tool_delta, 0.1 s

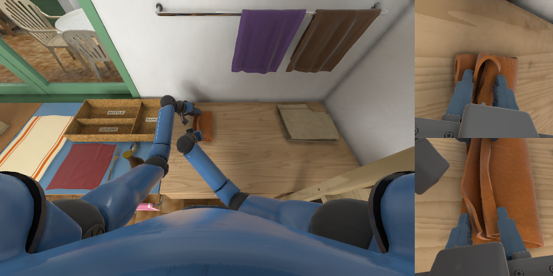R -61 657 441, 12 70 71, 95 -29 13, 36. L -64 660 593, 57 74 36, 81 -57 -12, 29. Base. Head 0 58. Camera 1501, 0 85 53, 100 0 0

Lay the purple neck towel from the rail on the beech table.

R503499498500500500503 L502497495500500500507 B500500500
